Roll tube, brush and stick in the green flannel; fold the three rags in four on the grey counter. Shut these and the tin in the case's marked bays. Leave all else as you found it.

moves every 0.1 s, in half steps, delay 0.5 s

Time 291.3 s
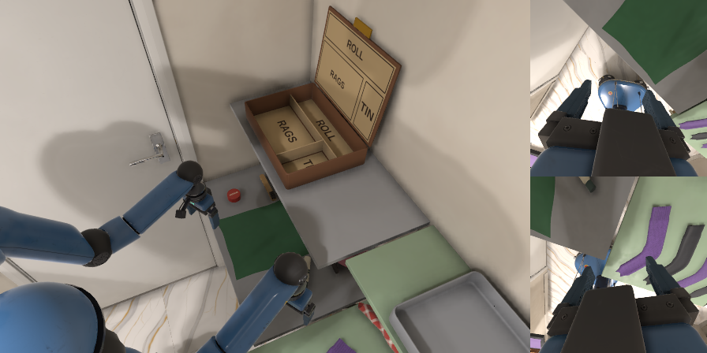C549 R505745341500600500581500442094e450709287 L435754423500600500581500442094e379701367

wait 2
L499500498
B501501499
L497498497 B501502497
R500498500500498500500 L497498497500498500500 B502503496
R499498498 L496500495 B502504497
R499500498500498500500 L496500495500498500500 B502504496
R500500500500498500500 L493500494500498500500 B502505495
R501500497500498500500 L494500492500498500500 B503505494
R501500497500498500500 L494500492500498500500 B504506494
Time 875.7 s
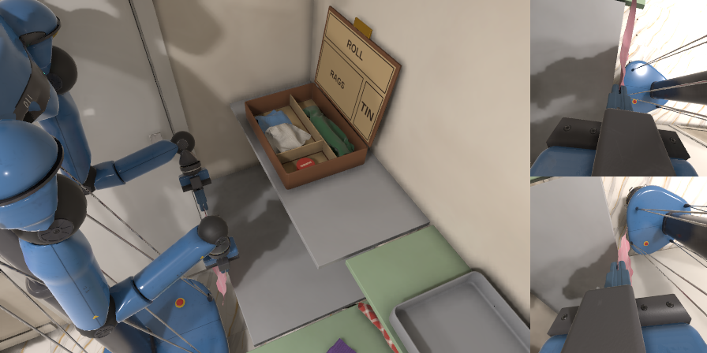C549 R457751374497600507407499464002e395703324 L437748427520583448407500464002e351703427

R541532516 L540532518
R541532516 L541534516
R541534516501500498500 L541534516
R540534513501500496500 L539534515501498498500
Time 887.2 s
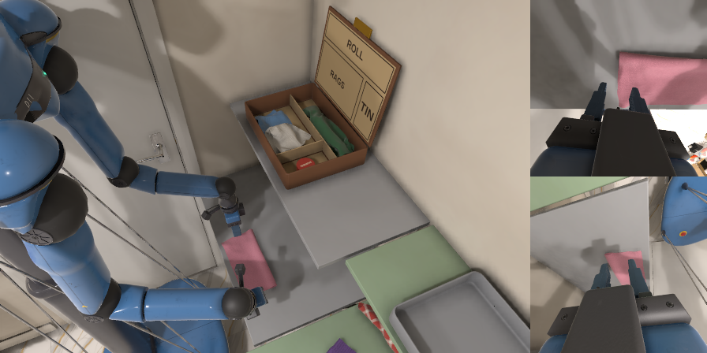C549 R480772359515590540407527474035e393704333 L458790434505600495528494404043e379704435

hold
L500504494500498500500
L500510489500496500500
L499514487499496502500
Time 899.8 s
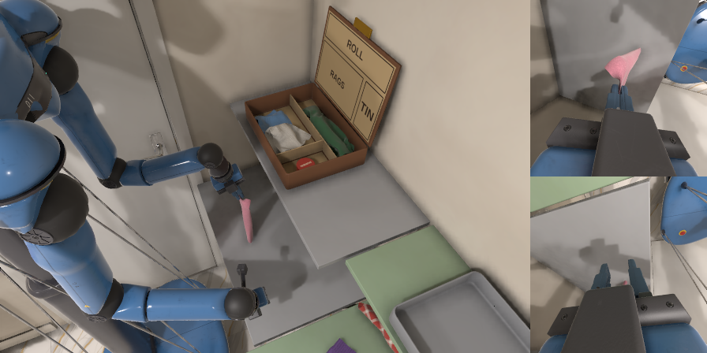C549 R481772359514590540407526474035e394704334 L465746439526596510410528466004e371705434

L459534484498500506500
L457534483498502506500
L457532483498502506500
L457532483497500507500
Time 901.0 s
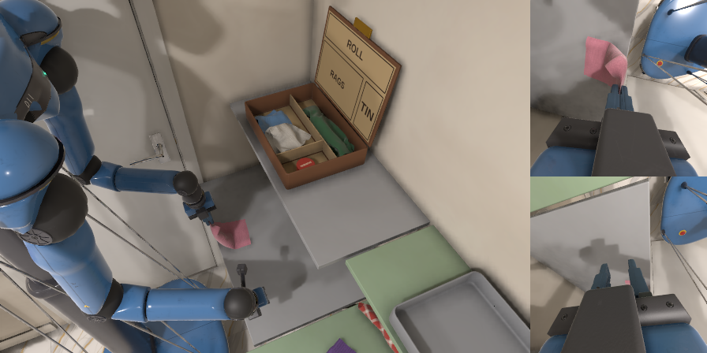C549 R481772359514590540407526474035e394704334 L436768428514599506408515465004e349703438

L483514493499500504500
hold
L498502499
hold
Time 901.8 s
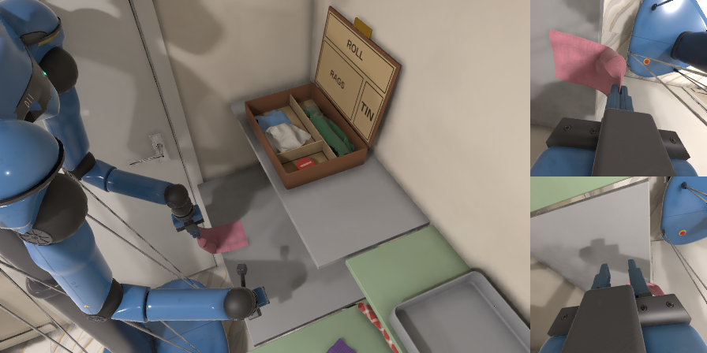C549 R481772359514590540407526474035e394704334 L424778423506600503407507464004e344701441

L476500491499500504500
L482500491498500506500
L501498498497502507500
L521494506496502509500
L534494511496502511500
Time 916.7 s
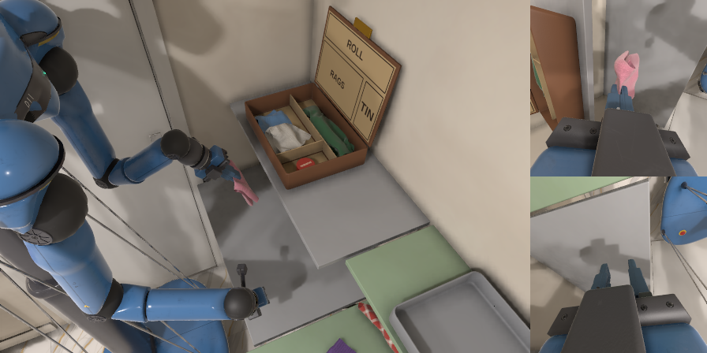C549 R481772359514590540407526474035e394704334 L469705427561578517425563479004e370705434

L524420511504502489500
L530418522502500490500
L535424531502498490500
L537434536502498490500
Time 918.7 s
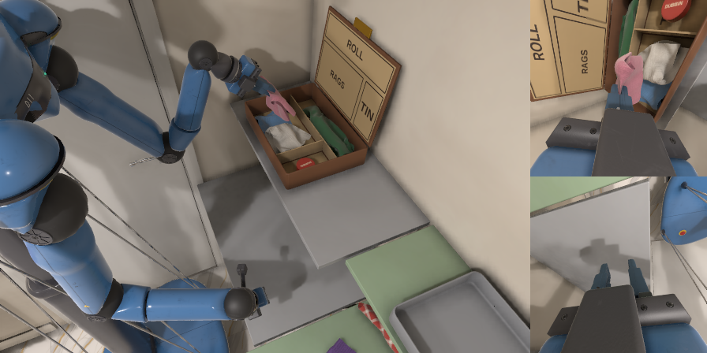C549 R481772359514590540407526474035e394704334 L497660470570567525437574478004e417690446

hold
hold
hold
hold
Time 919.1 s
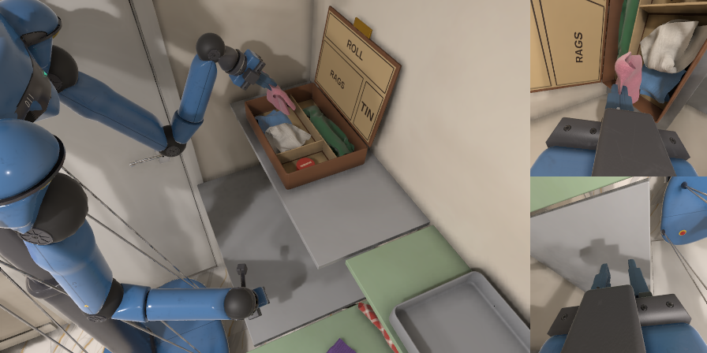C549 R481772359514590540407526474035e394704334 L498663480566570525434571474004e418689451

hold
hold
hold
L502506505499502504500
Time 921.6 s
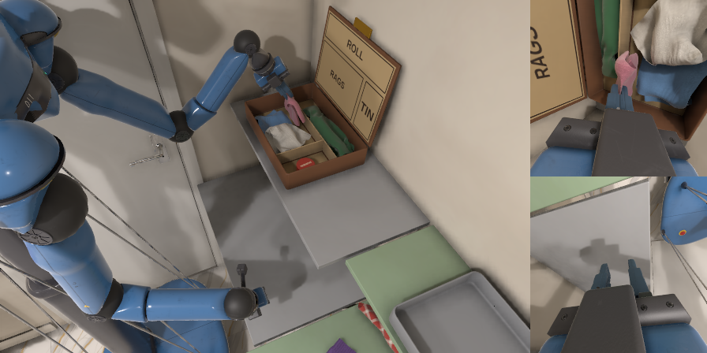C549 R481772359514590540407526474035e394704334 L510681490551586511416552482004e424682459

L476526491496492509500
L470522488499492508500
L466522487499492508500
L466522487497492507500
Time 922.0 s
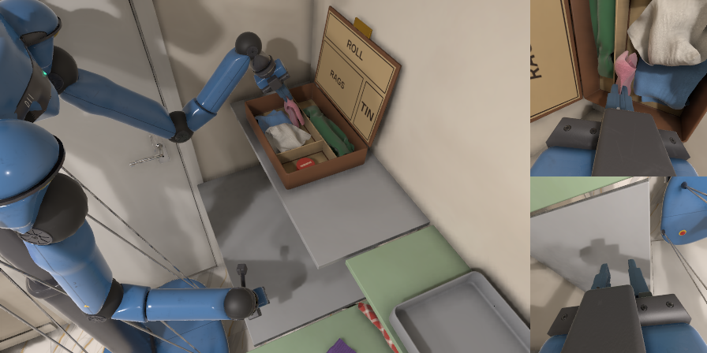C549 R481772359514590540407526474035e394704334 L509684490547588511415548480004e424682458

L468520488498494506500
L468518488498496506500
L470516488498498506500
L476514491498498506500
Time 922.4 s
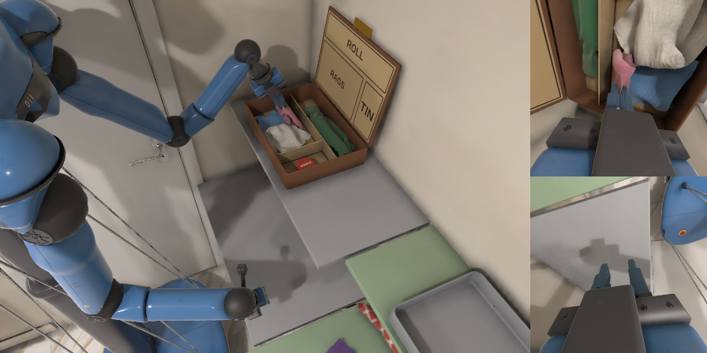C549 R481772359514590540407526474035e394704334 L504690488541590513413543474004e422685456

L481510493
L487506495499498502500
L493504497
hold
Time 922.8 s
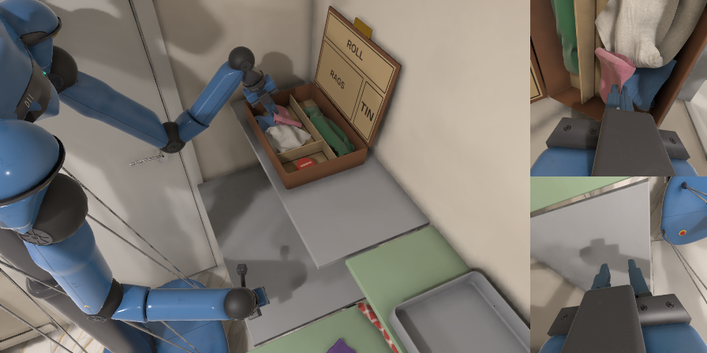C549 R481772359514590540407526474035e394704334 L497694485536592513413538469004e417688454

hold
hold
L494500498
L489500496501500498500
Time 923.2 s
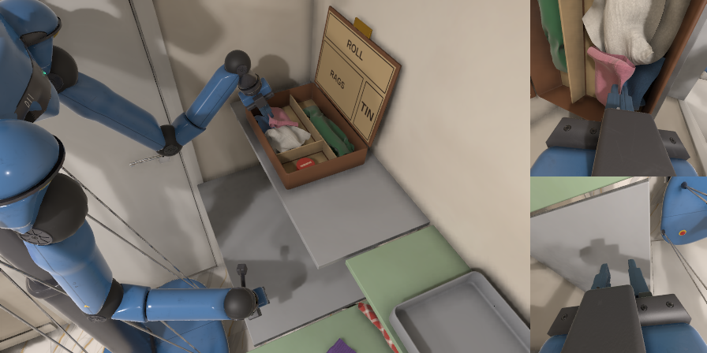C549 R481772359514590540407526474035e394704334 L493696483534593512413536468004e415690453

L487502495
L487502495501500498500
L487504495501500498500
L489502496501500498500
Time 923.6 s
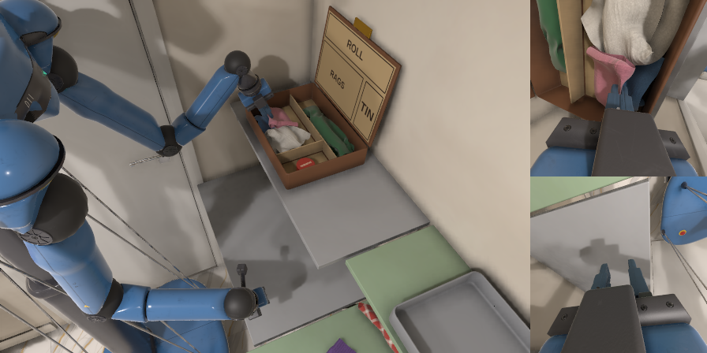C549 R481772359514590540407526474035e394704334 L493696483534593512412536468004e414691453

L493500497501500498500
hold
hold
hold
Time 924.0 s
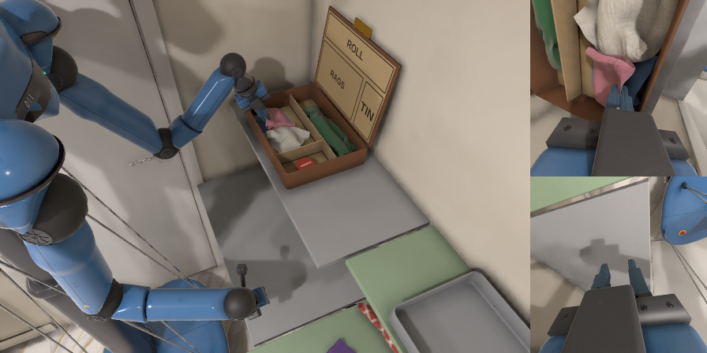C549 R481772359514590540407526474035e394704334 L490697482536593513413538468004e412692452

L504500501
L506500502
L507500503
L507500503
L507498503
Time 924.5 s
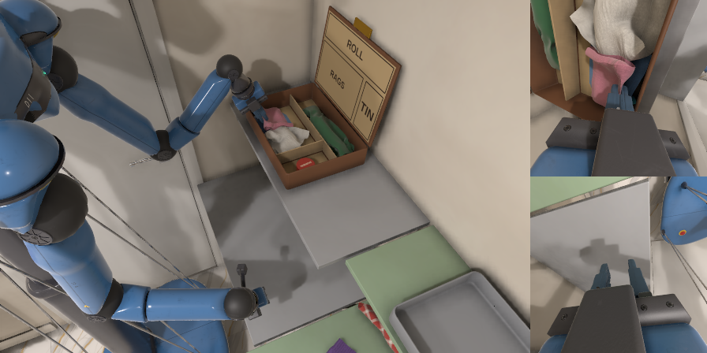C549 R481772359514590540407526474035e394704334 L489697482537592513414539468004e410694451

L507498503
hold
hold
hold
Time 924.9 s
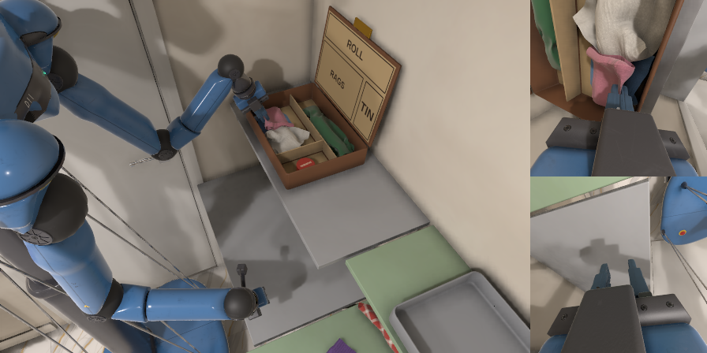C549 R481772359514590540407526474035e394704334 L490697482537592513414539468004e411693451

L500500500500500500510
L501500503500500500514
hold
hold
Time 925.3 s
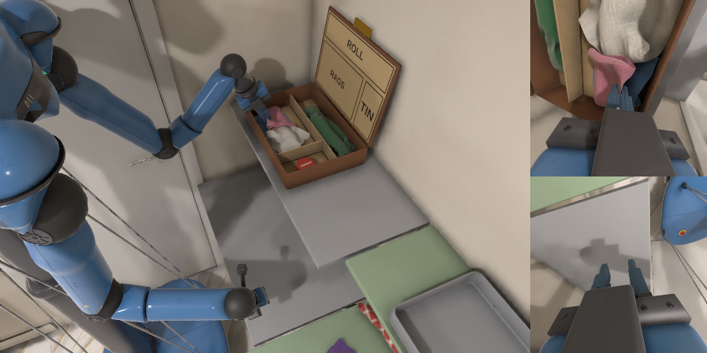C549 R481772359514590540407526474035e394704334 L492697483537592513414539468004e412692452

hold
hold
hold
hold
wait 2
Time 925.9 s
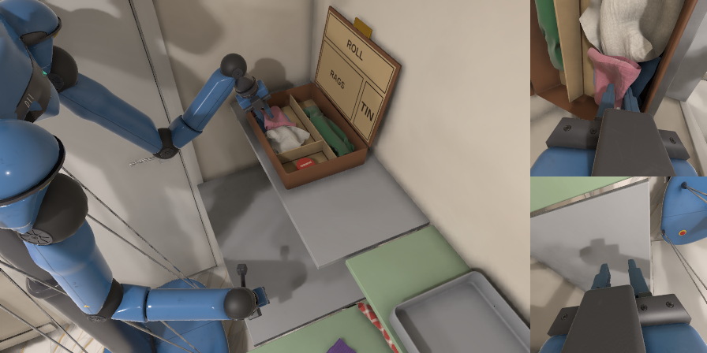C549 R481772359514590540407526474035e394704334 L492697483537592513414539468018e412692452

L494492498501500496500
L491480495503498493500
L488470493504498491500
L486462492504500489506
L487458490505500487500
L490456487505498487512
L498460484505498487500
L503466482505498487500
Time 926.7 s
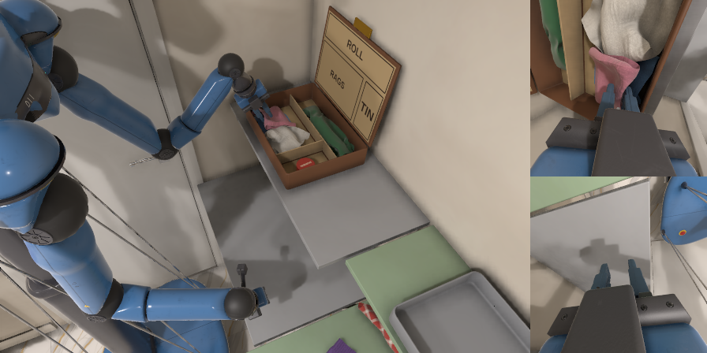C549 R481772359514590540407526474035e394704334 L491695483539591515415542468018e411693451

L506476479
L511486476501500498505
L516492474
L520496471
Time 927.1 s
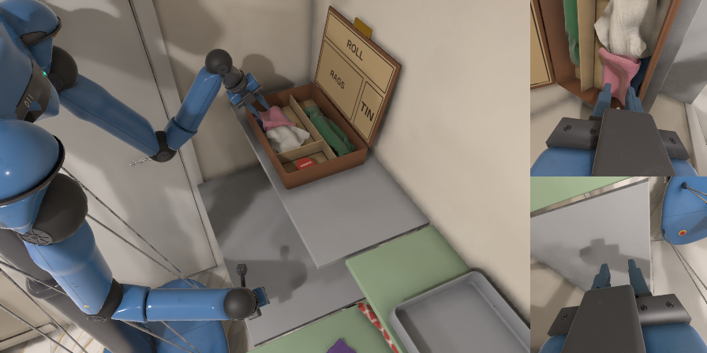C549 R481772359514590540407526474035e394704334 L488686481547586518419551469030e409694450

L524496466
L529496464499500502504
L530496467
L529498469
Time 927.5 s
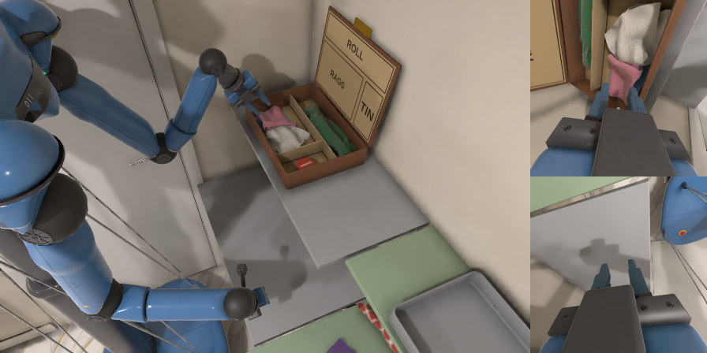C549 R481772359514590540407526474035e394704334 L490681476552583521423556470035e410694448

L523500475
L517498483
L509498493
hold
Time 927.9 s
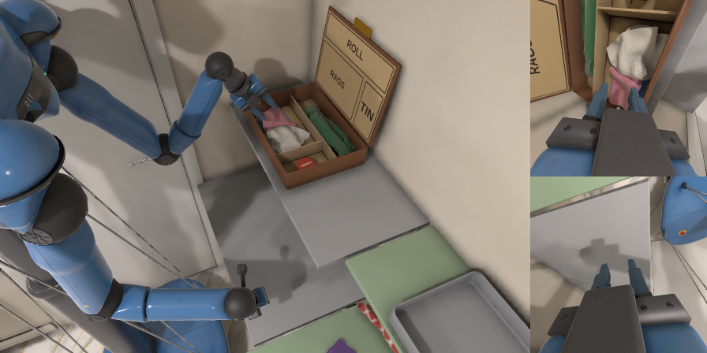C549 R481772359514590540407526474035e394704334 L495680469552583521423556470039e414692445

hold
L504500501496492499500
L510502502490484498500
L516502502486478499500
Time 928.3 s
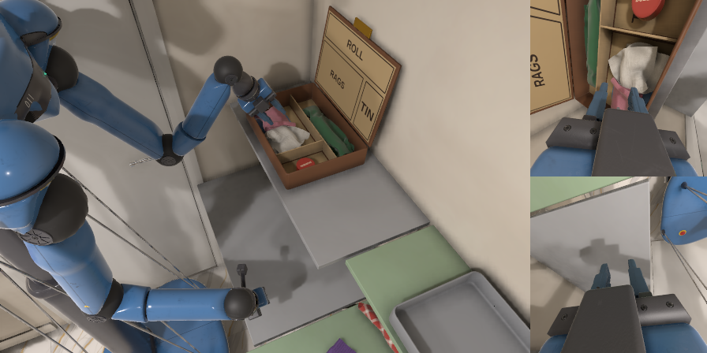C549 R481772359514590540407526474035e394704334 L500680463551583521422555470039e418690442

L521502502483472500500
L521502502481468499500
L518504503481468499500
L518504503482470497500
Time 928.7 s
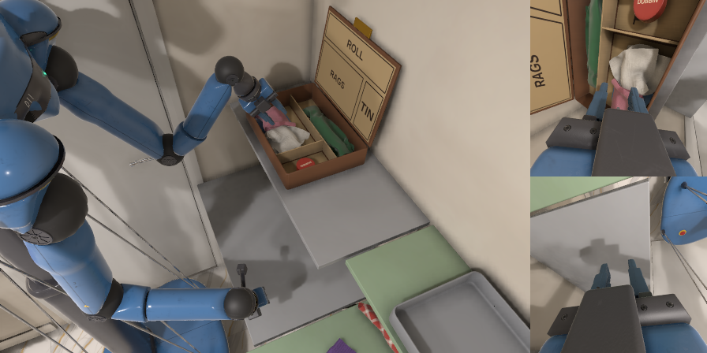C549 R481772359514590540407526474035e394704334 L501680463551583521423555467039e418690442

L518504503480470496497
L518504505480468496500
L518506505481468499500
L516506504481470499500
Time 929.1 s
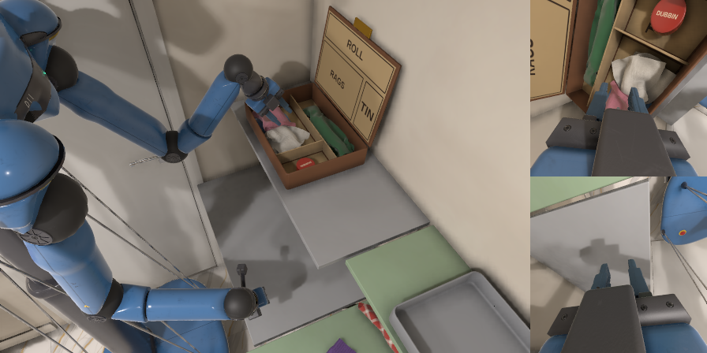C549 R481772359514590540407526474035e394704334 L505680464548586520433550446039e422687443

L516506504483470500500
L515510506485468501500
L513510505484466502500
L513512505484468502500
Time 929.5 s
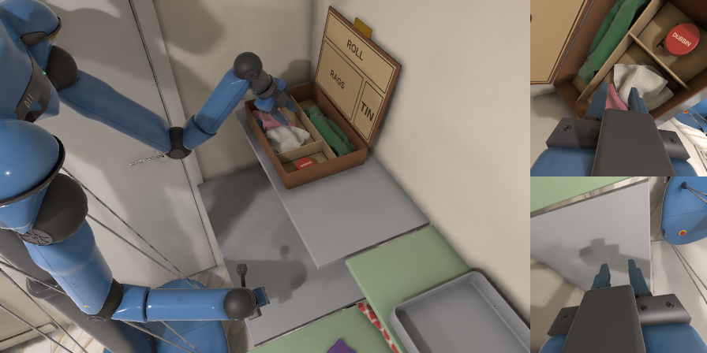C549 R481772359514590540407526474035e394704334 L509682464545588518449542424039e425685444

L513514505484468502500
L513516505484468502500
L511518504484468502500
L512520502484466502500
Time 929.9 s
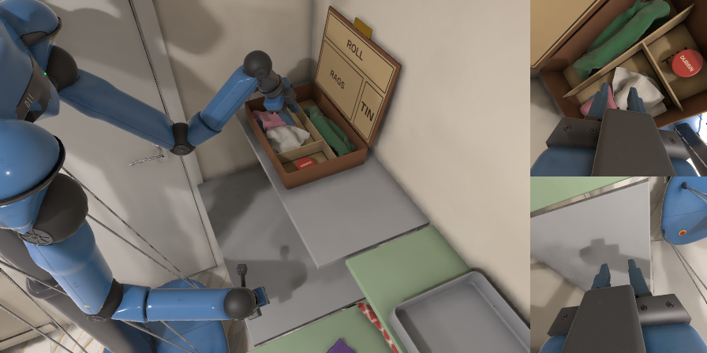C549 R481772359514590540407526474035e394704334 L513683465540590517470530410036e429682445

L512522502484466502500
L511526504485468505500
L509528504486472508500
L506532502487476510500
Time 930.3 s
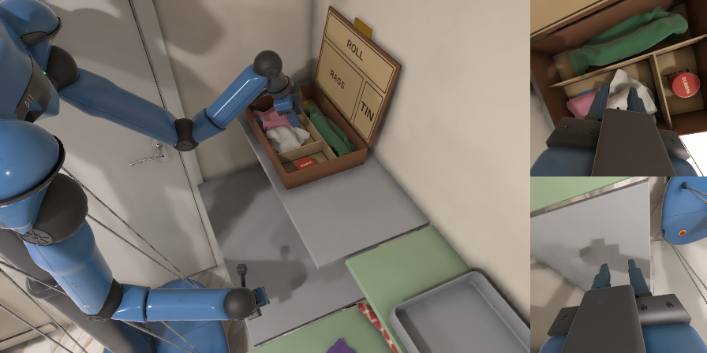C549 R481772359514590540407526474035e394704334 L516687467534593515493518402036e432679446

L504534501489478511500
L504526501493484508500
L502518501496490505500
L500510500497494503500
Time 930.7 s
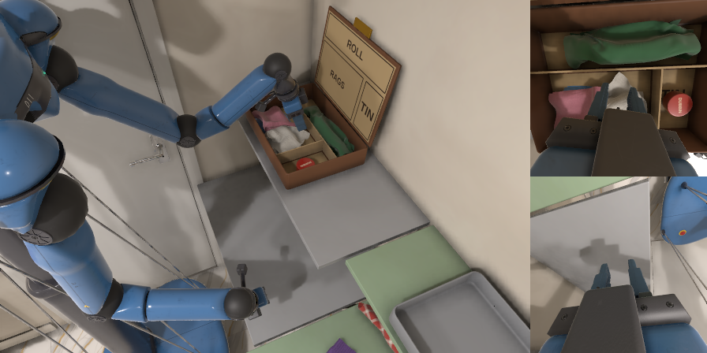C549 R481772359514590540407526474035e394704334 L519692467528595511518506402036e434676447

hold
hold
hold
hold
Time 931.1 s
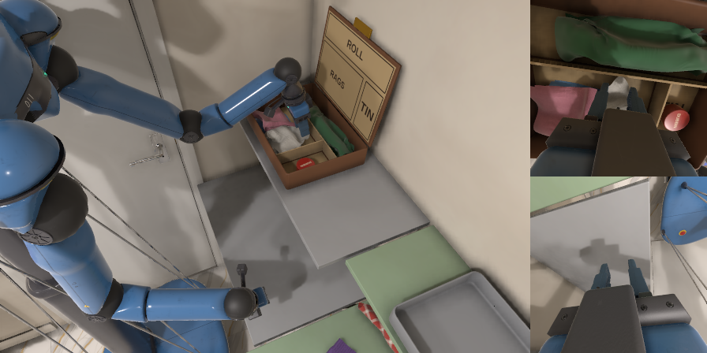C549 R481772359514590540407526474035e394704334 L520699468519598508534501406036e437673448

L500502500
L500506500
L499510502501500503500
L499510502
L500510500
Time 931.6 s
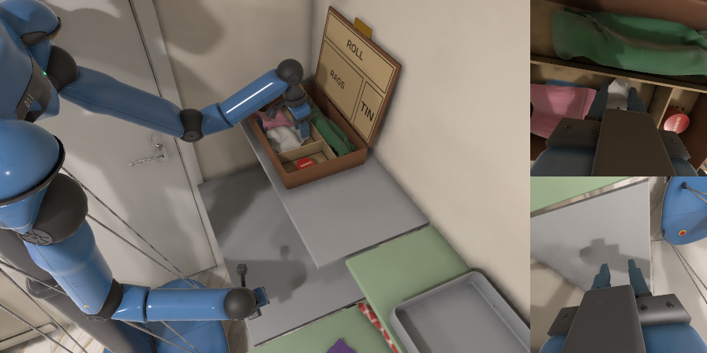C549 R481772359514590540407526474035e394704334 L520700468518598507536500407036e437673449

L500510500499500502497
L500510500
hold
L498500499500500500509
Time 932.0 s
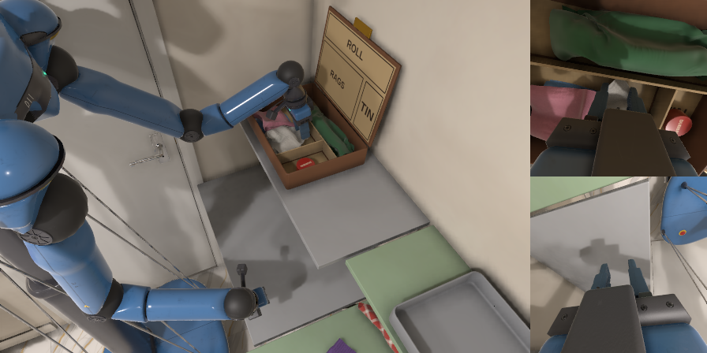C549 R481772359514590540407526474035e394704334 L520702468517598507536500407036e437673449

hold
L500500500
hold
hold
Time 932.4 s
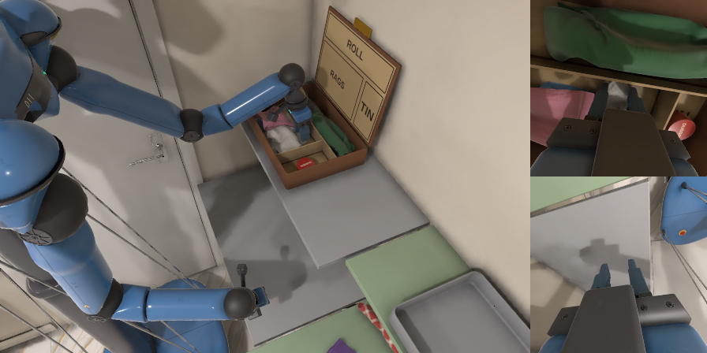C549 R481772359514590540407526474035e394704334 L520704468516598507536501407036e437673449

hold
hold
hold
L500500500
L500502500
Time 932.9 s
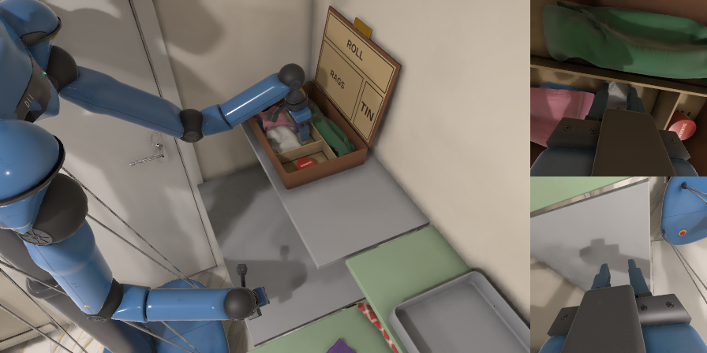C549 R481772359514590540407526474035e394704334 L520704468516598507536501407035e437673449

hold
L500502500
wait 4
L499502502
L499504502500500500494
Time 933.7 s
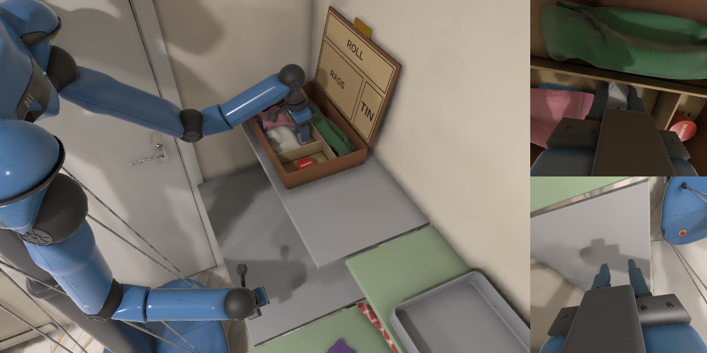C549 R481772359514590540407526474035e394704334 L520705468516598507536501407035e437673449

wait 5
L501504498500500500495
hold
hold
hold
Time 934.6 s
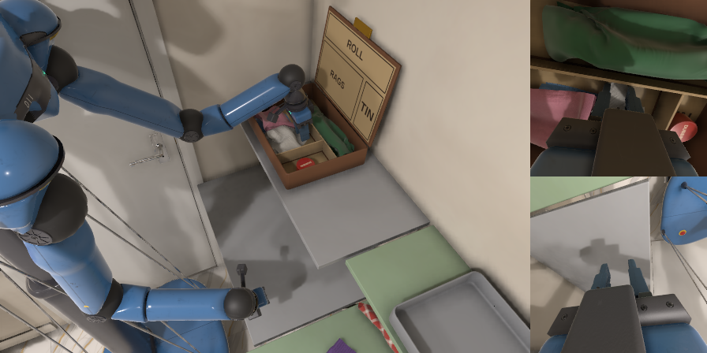C549 R481772359514590540407526474035e394704334 L520705468516598507536501407029e437673449

L500504500498500499496
hold
L500504500500500500500
hold
L500502500500500500494
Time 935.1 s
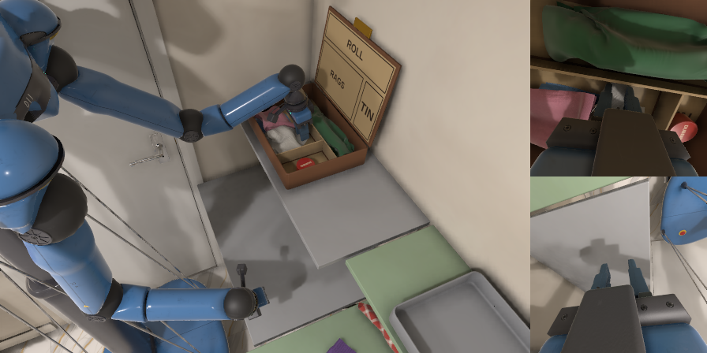C549 R481772359514590540407526474035e394704334 L520705468516598507536501407024e437673449

hold
L500504500
hold
L499504502500500500493
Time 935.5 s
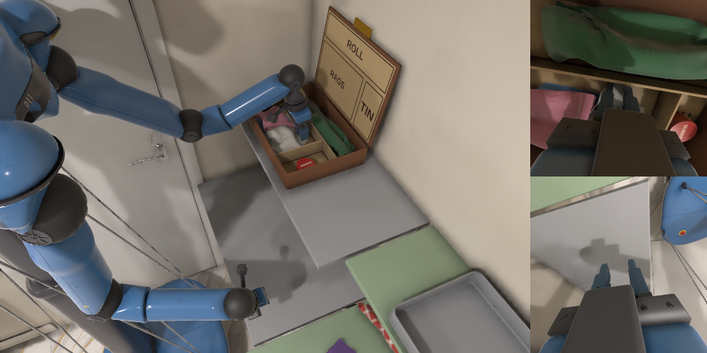C549 R481772359514590540407526474035e394704334 L520705468516598507536500407020e437673449

L499504502500500500493
L500504500500500500495
hold
hold
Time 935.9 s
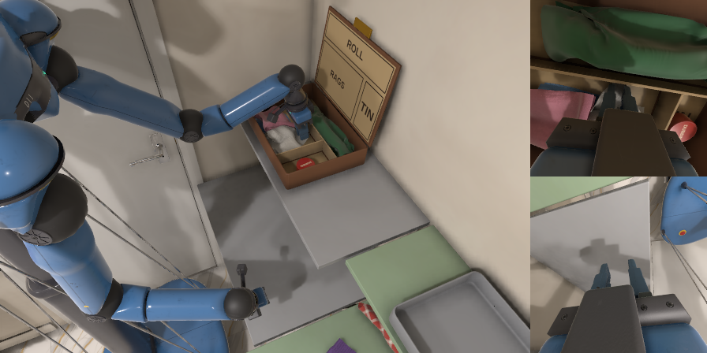C549 R481772359514590540407526474035e394704334 L520705468516598507536500407015e437673449

hold
hold
hold
hold
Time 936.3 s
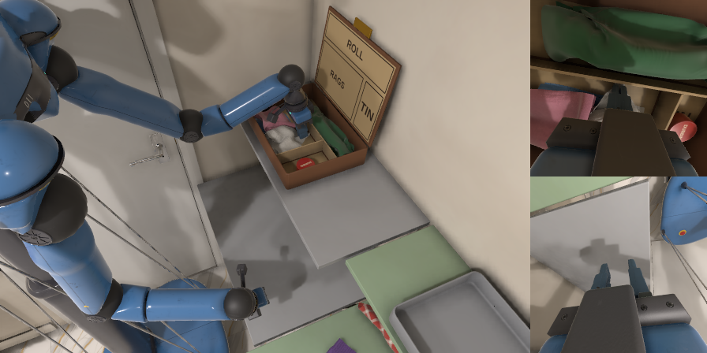C549 R481772359514590540407526474035e394704334 L520705468517598507536500407002e437673449

hold
L500492500501500498500
L499480497502500494500
L498468495503500493500
L498460495504500491500
L497456492505500487500
L495456492505500487500
L495456490506500485500
L496458488507500483500
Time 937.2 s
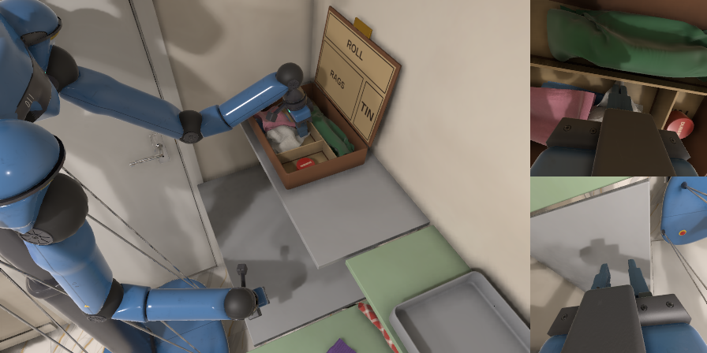C549 R481772359514590540407526474035e394704334 L520702468519598508536500407002e436674448

L497460486507500483500
L494458487507500483500
L492458486507500483500
L493458484507500483500
